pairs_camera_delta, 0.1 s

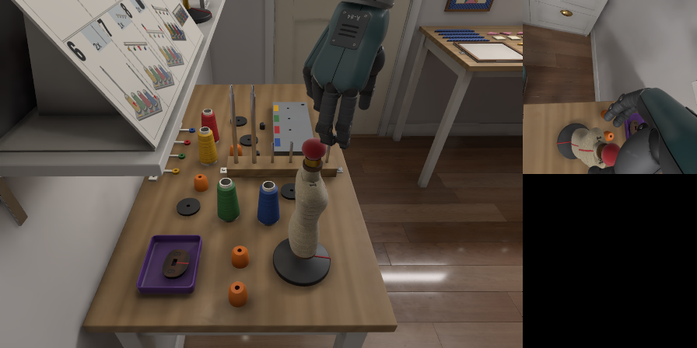R 121 -73 447, 18 58 80, -57 72 -39, 59, tips 15 9 124, 24 84 126, 7 84 125, -10 40 66, -22 39 59. Base. Camera 591, -1 -77 -63

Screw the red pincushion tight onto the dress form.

position x=+26 y=+5 z=-28 rotation rx=-0.1 ry=-6.2 rz=-5.2 grip=-1 thumb thumb_x=+0 thumb_y=+0 thumb_z=+0 index index_x=+0 index_y=+1 index_z=+0 middle middle_x=+0 middle_y=+0 middle_z=+0 ring ring_x=+0 ring_y=+0 ring_z=+0 little little_x=+0 little_y=+0 little_z=+0 | base forward=+0 left=+0 turn_left=+0.0
